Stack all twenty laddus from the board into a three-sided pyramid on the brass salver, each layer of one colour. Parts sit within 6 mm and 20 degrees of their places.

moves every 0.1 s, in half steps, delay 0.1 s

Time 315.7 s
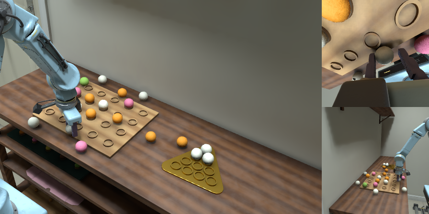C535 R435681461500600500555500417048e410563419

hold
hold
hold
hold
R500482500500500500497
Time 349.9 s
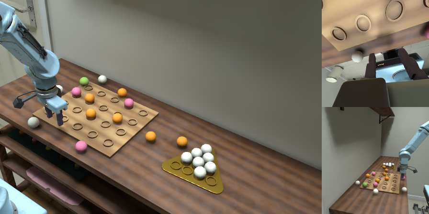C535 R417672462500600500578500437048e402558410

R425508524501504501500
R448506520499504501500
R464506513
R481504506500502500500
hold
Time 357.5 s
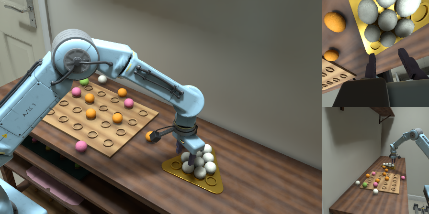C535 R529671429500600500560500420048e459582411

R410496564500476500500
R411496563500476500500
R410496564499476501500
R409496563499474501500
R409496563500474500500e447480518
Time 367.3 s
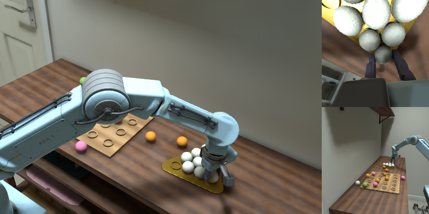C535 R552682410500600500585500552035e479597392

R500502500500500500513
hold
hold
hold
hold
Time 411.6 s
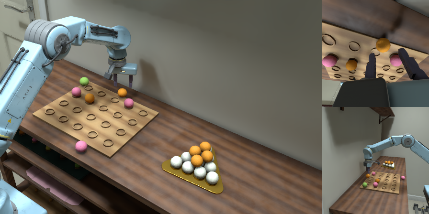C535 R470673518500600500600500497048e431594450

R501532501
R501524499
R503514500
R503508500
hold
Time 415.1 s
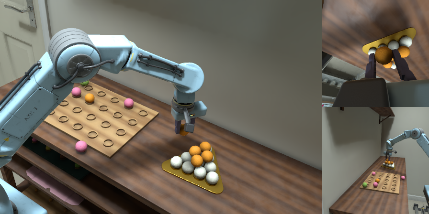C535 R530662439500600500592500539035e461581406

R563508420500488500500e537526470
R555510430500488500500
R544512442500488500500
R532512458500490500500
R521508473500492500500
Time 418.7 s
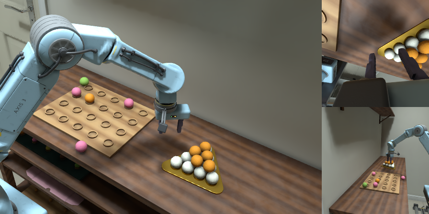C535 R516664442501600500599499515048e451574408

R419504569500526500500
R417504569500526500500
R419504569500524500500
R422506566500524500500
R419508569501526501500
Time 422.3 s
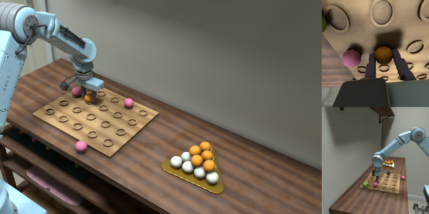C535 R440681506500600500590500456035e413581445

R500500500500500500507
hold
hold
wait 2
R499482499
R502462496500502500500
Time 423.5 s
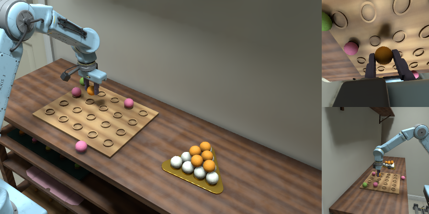C535 R446669502500600500585500447035e414576438

R582490435500524500500
R583492434500524500500
R583492434500524500500e528492480
R583492434499524501500e528496483
R582494435500524500500
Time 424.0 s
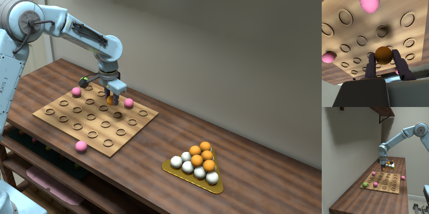C535 R469666484500600500571500429035e422572431

R584494435500524500500
R583494437500522500500
R584496435499522499500
R585498433499524499500
R583498434500524500500
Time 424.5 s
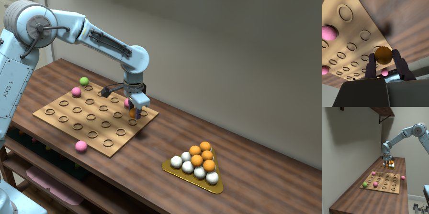C535 R492665466500600500553500415035e432573426

R583498434500524500500
R585498433500524500500
R583500434500524500500
R583502434500524500500
R582502435500524500500
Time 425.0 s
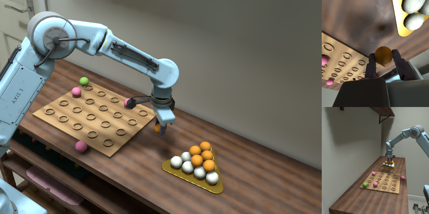C535 R514664448500600500533500405035e445577421

R574502442501524499500
R562502453501524499500
R544502466500520500500
R530502476499514499500
R515500490499508499500
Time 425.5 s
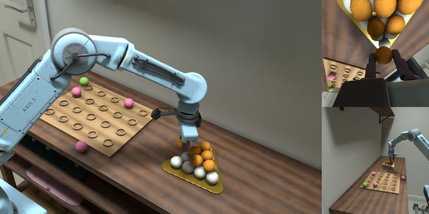C535 R533665433500600500511500401035e457584418

hold
hold
hold
R497520500
R494538500
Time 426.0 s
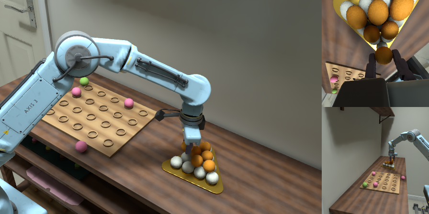C535 R534665432500600500508500400035e459585418

R497540500
R499530501
R500522500
R500516500
R500508500
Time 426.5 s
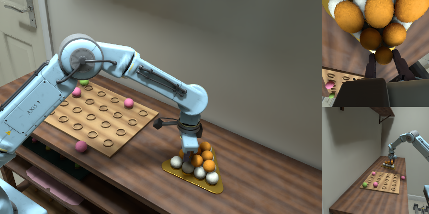C535 R534674432500600500508500400035e460587419

R500504500500500500513
hold
hold
hold
hold
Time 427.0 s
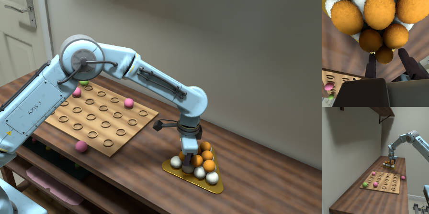C535 R534675432500600500508500400048e461588419

hold
R499482501
R497462503
R483448505500492500500
R463448506500484500500
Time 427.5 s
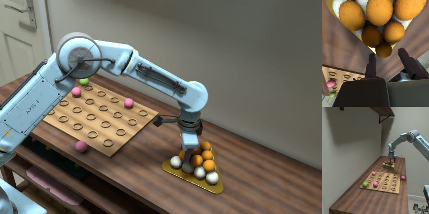C535 R533670432500600500509500400048e459586419

R430468509500478500500
R403492511500474500500
R390504515500472500500
R392506514500474500500
R389508513499474501500
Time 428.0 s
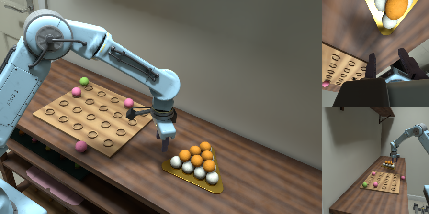C535 R510665435501600500531500405048e444573415

R390510512499474501500
R390512512500476500500
R392514514501478501500
R393516515500482503500
R393518515499488501500
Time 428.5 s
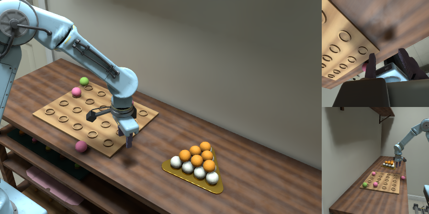C535 R480668439500600501551500414048e427563410

R394518514500494500500
R399518513500496500500
R411518512e459492499
R429516510
R446512508
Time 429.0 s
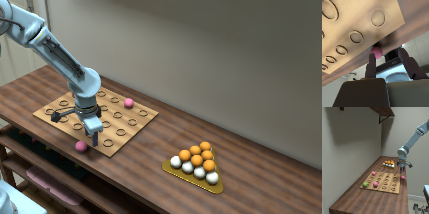C535 R454673443501600500556500417048e414559407

R464508505
R481504503
hold
hold
R500520500
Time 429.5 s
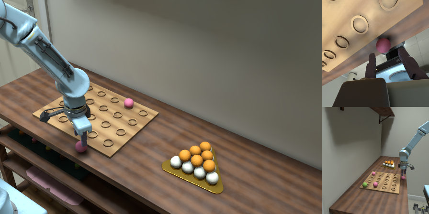C535 R447674444500600500556500417048e411558407

R500538500
R501538499
R501528499
R501520499
R501516499
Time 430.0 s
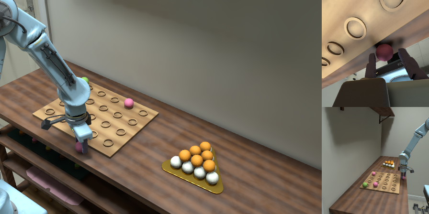C535 R447682443500600500556500417048e414561413

R500508497
hold
R500500500
R500500500500500500485
hold
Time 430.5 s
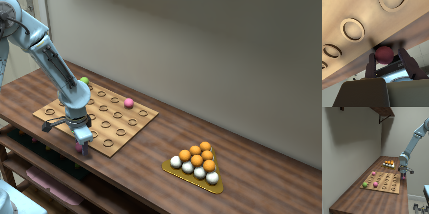C535 R447684443500600500556500417048e416562414

hold
R500500500500500500493
hold
hold
R500482500
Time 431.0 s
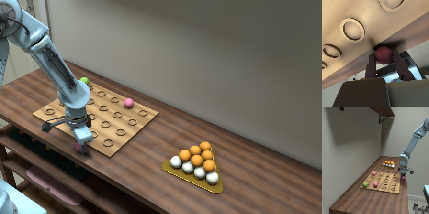C535 R447684443500600500555500417035e416562414

R503460500
R511444498500496500508
R530440497500492500500
R563450495500490500500
R591464494500488500500
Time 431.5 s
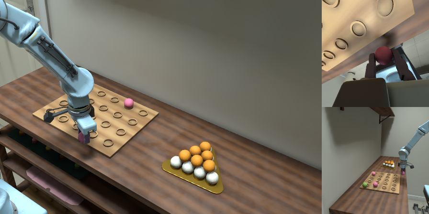C535 R452671443500600500559500419035e412558406

R604474493500488500500
R608476492500488500500
R607480491500488500500
R610482491500488500500
R608482492499488499500
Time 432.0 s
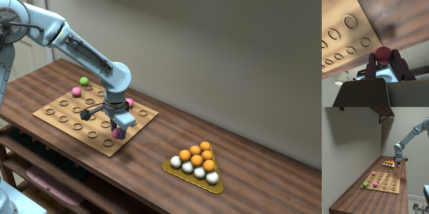C535 R481664440499600500568501427035e423561408

R607482493500488497500
R607484493501488499500
R610486491500488500500
R607488493500490500500
R608488492501490499500
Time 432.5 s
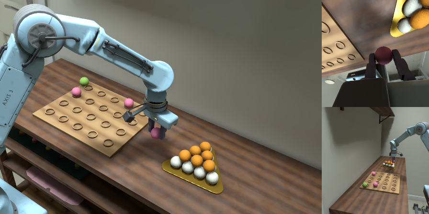C535 R508661438499600500575500434035e441570412

R610490491501488499500
R605492492499488499500
R593494493499488499500
R575496494501488499500
R557496495501490499500
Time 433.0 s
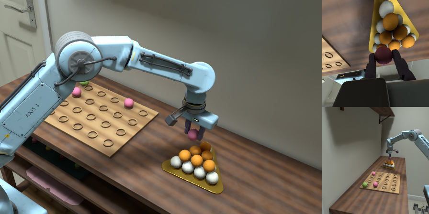C535 R538658436500600499583500444035e460584413

R538498498500492500500
R518498500
hold
hold
hold
R500520500
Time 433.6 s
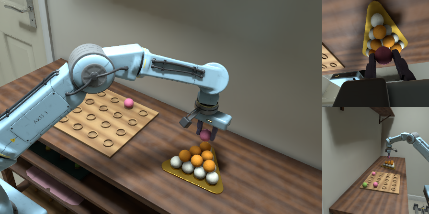C535 R545658435500600500585500448035e468591412

R501540499
R503542500
R500532500
R500522500
R500514500
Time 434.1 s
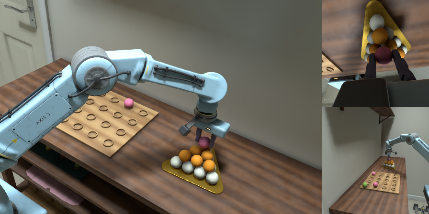C535 R545666435500600500585500448035e469593413

R500508500
R500504500500500500513
hold
R500500500
hold
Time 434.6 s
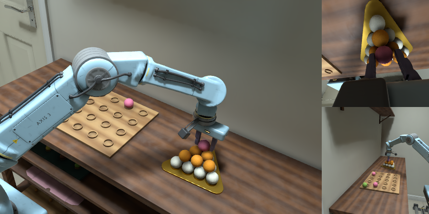C535 R545668435500600500585500448046e469593413

hold
hold
R499482501
R494464502
R487450512
R476450524
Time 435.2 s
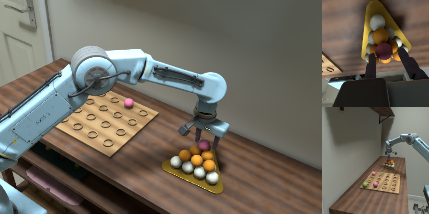C535 R545664436500600500585500448048e468592412

R455468546
R437494564
R429508577
R428510575e451480538
R428510575e451484538
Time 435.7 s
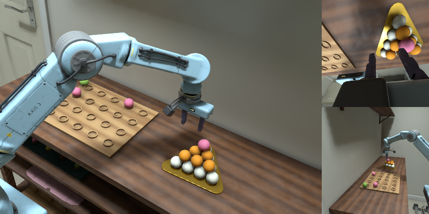C535 R533658447500600500585500448048e458585418

R428512575e456488534
R428514575e458492534
R428516575
R429516574
R429518574
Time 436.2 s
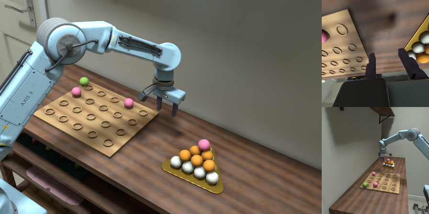C535 R514661468500600500585500448048e446582428

R428520575
R429520574
R428522572
R431522572
R441520563
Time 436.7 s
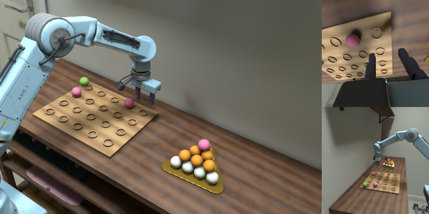C535 R492667490500600500585500448048e437584438

R452516551
R464514535
R476508524
R488504513
hold
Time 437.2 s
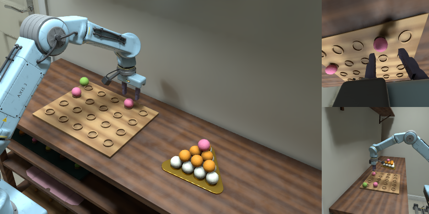C535 R480671502500600500585500448048e431587444

hold
R500500500
R500504500
R499520499
R499538499
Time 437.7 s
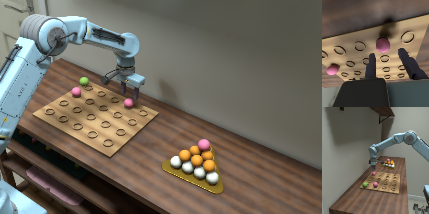C535 R479672503500600500585500448048e431587445

R499540499
R500532500
R501520499
R503514497
R501508499
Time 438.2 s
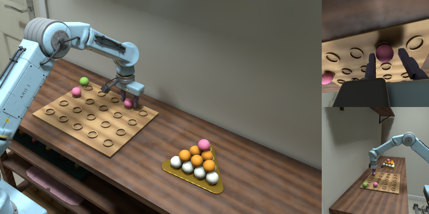C535 R479680503500600500585500448048e433590447

R500504500
R500502500
hold
R500500500500500500485
hold
hold
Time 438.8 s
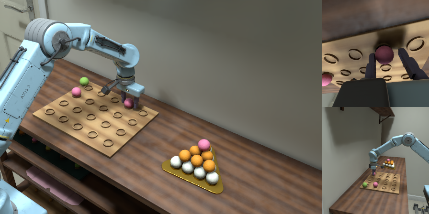C535 R479681503500600500585500448048e433591447

hold
hold
hold
R500482500
R501462499500500500497
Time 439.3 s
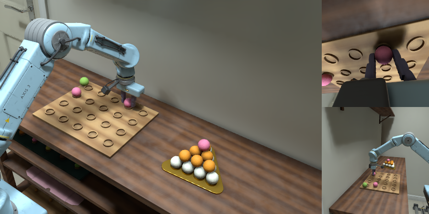C535 R479681503500600500585500448035e433591447

R508446491
R517444480
R537454457
R555466435500498500500
R564476424
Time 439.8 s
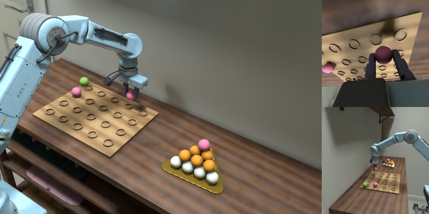C535 R483669498500600500585500448035e433585441

R565478423500498500500
R564482424e526488466
R564482424e525490467
R564484424500498500500
R567484422
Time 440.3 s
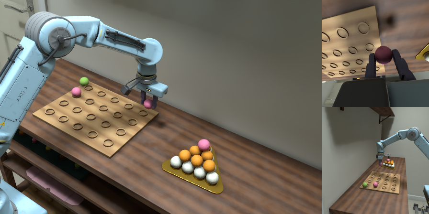C535 R501663477500600500586500449035e440580430

R567486422
R565486423
R567488422500498500500
R567488422
R565490423
